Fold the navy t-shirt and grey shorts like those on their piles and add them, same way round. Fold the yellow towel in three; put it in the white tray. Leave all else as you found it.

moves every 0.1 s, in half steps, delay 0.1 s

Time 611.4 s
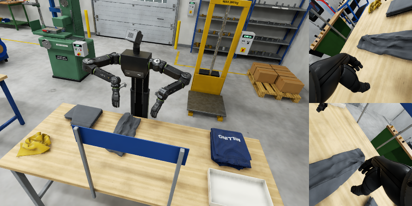C536 R436725551497598518515518403044t512511605i518568605m503568605r489569602l477570592e367663602 L516734533510599512571485569044t512489605i518433605m504432605r489432603l477431592e581679596

R436498524496488500500e443498549 L478542518496538504500
R434498524498488500500e445496551 L476544520496538504500
R431498526498488500500e451496552 L476544520495538506500
R429500526498488500500 L478546520495538506500
R427500528498488500500 L478546520495538506500
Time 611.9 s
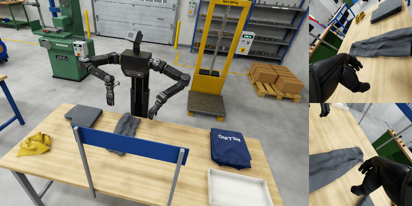C536 R423725555497599515523516404044t512511605i518568605m503568605r489569602l477570592e356663612 L512743536509599507587489549044t512489605i518433605m504432605r489432603l477431592e579683596

R427498528498488500500 L478548520495538506500
R425498528498488500500 L476548522495540506500
R423500529496486500500 L476550522495538506500
R421502529494482497500 L476550524497538506500
R417502531492478497500 L476552526497538506500
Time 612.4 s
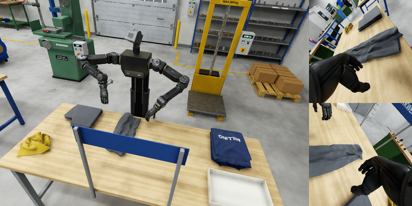C536 R408725560496599513531513406044t512511605i518568605m503568605r489569602l477570592e346665626 L508753539507600502597493525044t512489605i518433605m504432605r489432603l477431592e577688594

R415504533490474495500e460510593 L477554528499538506500e479524484
R410506536490470495500e463510597 L475556530499538506500
R406510538489470493500e469514598 L475560534499538506500
R404512540488470495500 L475562536499538506500
R406514538490472495500 L475558536499536506500
